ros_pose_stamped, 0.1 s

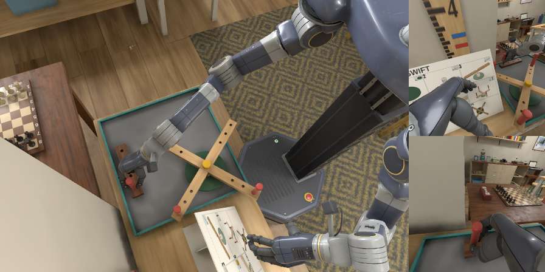R 728 -81 66, 23 44 -87, 89 -46 0, 11, tips 15 32 124, 23 59 125, 6 57 125, -10 41 57, -21 41 51. L 419 221 209, 0 -47 -88, -100 0 0, 96, tips 15 12 123, 21 -106 124, 4 -106 125, -13 -107 122, -28 -104 102. Base. Camera 634 192 985, -19 -34 -92, -91 40 4
right_pose: {position: {x: 0.7281, y: -0.0813, z: 0.0662}, orientation: {x: -0.826, y: -0.501, z: -0.221, w: 0.135}}
right_gripper: {position: 0.0110}
right_thumb: {thumb_x: 0.0153, thumb_y: 0.0320, thumb_z: 0.1243}
right_index: {index_x: 0.0235, index_y: 0.0587, index_z: 0.1253}
right_middle: {middle_x: 0.0057, middle_y: 0.0574, middle_z: 0.1255}
right_ring: {ring_x: -0.0098, ring_y: 0.0412, ring_z: 0.0568}
right_little: {little_x: -0.0215, little_y: 0.0412, little_z: 0.0514}
left_pose: {position: {x: 0.4190, y: 0.2215, z: 0.2092}, orientation: {x: 0.687, y: -0.686, z: 0.171, w: 0.170}}
left_gripper: {position: 0.0960}
left_thumb: {thumb_x: 0.0150, thumb_y: 0.0120, thumb_z: 0.1231}
left_index: {index_x: 0.0211, index_y: -0.1057, index_z: 0.1242}
left_middle: {middle_x: 0.0040, middle_y: -0.1062, middle_z: 0.1253}
left_ring: {ring_x: -0.0126, ring_y: -0.1069, ring_z: 0.1215}
left_little: {little_x: -0.0281, little_y: -0.1044, little_z: 0.1022}
base: {forward: 0.0000, left: 0.0000, turn_left: 0.000}

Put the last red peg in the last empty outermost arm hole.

right_pose: {position: {x: 0.7246, y: -0.0820, z: 0.0900}, orientation: {x: -0.825, y: -0.503, z: -0.221, w: 0.135}}
right_gripper: {position: 0.0000}
right_thumb: {thumb_x: 0.0162, thumb_y: 0.0435, thumb_z: 0.1213}
right_index: {index_x: 0.0225, index_y: 0.0534, index_z: 0.1236}
right_middle: {middle_x: 0.0057, middle_y: 0.0503, middle_z: 0.1223}
right_ring: {ring_x: -0.0104, ring_y: 0.0417, ring_z: 0.0564}
right_little: {little_x: -0.0209, little_y: 0.0408, little_z: 0.0516}
left_pose: {position: {x: 0.4190, y: 0.2216, z: 0.2092}, orientation: {x: 0.687, y: -0.686, z: 0.171, w: 0.170}}
base: {forward: -0.0002, left: -0.0003, turn_left: 0.000}
